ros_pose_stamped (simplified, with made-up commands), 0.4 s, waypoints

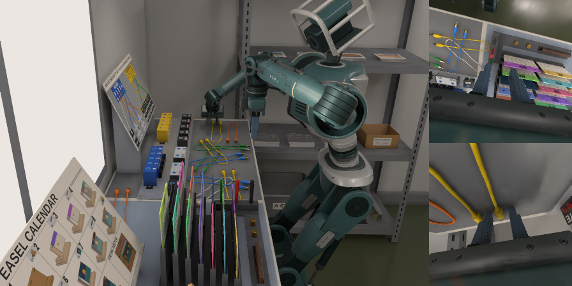R 445 -551 17, 0 -60 -80, 100 0 0, 29. L 309 254 301, 0 0 -100, 0 100 0, 32. Base. Camera 427 1469 807, 0 -91 -41, -100 -1 2
right_pose: {position: {x: 0.4447, y: -0.5506, z: 0.0174}, orientation: {x: 0.670, y: 0.673, z: -0.223, w: 0.220}}
right_gripper: {position: 0.0293}
left_pose: {position: {x: 0.3093, y: 0.2540, z: 0.3010}, orientation: {x: 0.000, y: 1.000, z: 0.002, w: 0.002}}
left_gripper: {position: 0.0316}
base: {forward: 0.0000, left: 0.0000, turn_left: 0.000}

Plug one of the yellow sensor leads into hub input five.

right_pose: {position: {x: 0.4437, y: -0.5507, z: 0.0173}, orientation: {x: 0.670, y: 0.673, z: -0.223, w: 0.220}}
right_gripper: {position: 0.0047}
left_pose: {position: {x: 0.3094, y: 0.2541, z: 0.3010}, orientation: {x: 0.000, y: 1.000, z: 0.001, w: 0.002}}
base: {forward: -0.0001, left: 0.0000, turn_left: 0.000}
